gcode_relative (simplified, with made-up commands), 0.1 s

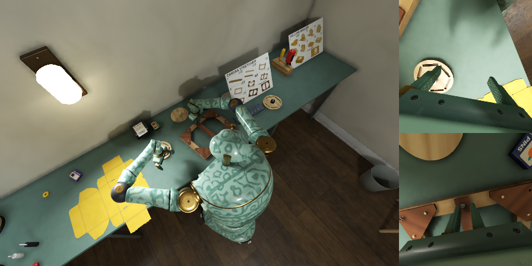R 631 -115 830, 2 -2 -100, 24 -97 3, 22. L 451 253 897, -1 -1 -100, -68 73 0, 108. Base. Camera -109 214 1999, 47 -21 -86, -54 -84 -9

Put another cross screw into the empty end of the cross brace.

T1 G91 G1 X-8.4 Y-20.4 Z1.0
